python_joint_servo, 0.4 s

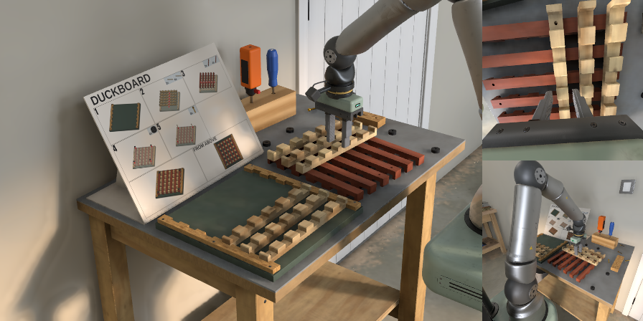R joints -13 16 -15 117 5 47 -88, 467 1 58, 0 0 -100, 99 -11 0, 36. Torso joints 412. Base. Camera -463 1446 897, 58 -67 -46, -77 -64 -4
arm.servo_j([-0.226, 0.276, -0.255, 2.050, 0.093, 0.827, -1.540])
arm.gripper.move(0.036)
torso.move(0.412)
base.move(0.000, 0.000, 0.000)

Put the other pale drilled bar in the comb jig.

arm.servo_j([-0.230, 0.309, -0.261, 2.070, 0.112, 0.775, -1.559])
